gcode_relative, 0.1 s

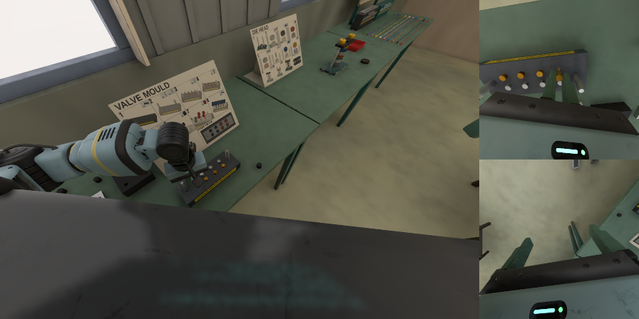R 344 -392 402, 0 0 -100, 0 100 0, 110. L 358 189 77, -1 -1 -100, -50 87 0, 12. Base. Head 6 55. Camera 129 8 574, 56 6 -82, 11 -99 0

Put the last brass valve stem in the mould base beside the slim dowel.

T2 G91 G1 X0.0 Y-0.1 Z-3.6 A0.0 B0.0 C0.0 S0.0
